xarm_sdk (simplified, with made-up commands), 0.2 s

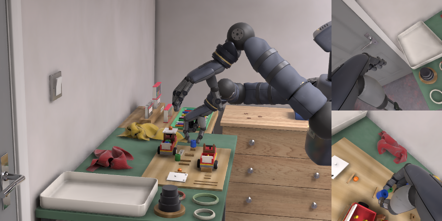R 532 -74 964, 1 0 -100, 99 -13 1, 7, tips 15 31 124, 15 62 126, 7 44 66, -10 41 59, -21 41 53. L 520 390 1200, 0 0 -100, -100 0 0, 96, tips 15 12 123, 21 -106 124, 4 -106 125, -13 -107 122, -28 -104 102. Camera 533 1865 1550, 5 -97 -24, -100 -6 2
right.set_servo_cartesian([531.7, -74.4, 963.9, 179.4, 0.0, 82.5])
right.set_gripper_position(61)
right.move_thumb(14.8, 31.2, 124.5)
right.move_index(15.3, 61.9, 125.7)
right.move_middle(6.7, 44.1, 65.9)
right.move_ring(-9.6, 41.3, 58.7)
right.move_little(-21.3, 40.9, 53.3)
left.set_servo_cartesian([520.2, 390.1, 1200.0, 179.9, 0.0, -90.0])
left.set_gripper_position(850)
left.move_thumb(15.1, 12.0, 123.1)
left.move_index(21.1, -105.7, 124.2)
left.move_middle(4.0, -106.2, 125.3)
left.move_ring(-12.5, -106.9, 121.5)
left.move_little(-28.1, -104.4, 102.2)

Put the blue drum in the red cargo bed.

right.set_servo_cartesian([491.2, -52.4, 952.8, 179.9, 0.0, 82.5])
right.set_gripper_position(0)
right.move_thumb(15.9, 39.4, 122.6)
right.move_index(16.3, 54.0, 123.6)
right.move_middle(6.6, 44.1, 65.7)
right.move_ring(-9.7, 41.4, 58.5)
right.move_little(-20.9, 41.0, 53.4)
left.set_servo_cartesian([520.3, 390.3, 1200.2, 180.0, 0.0, -90.0])
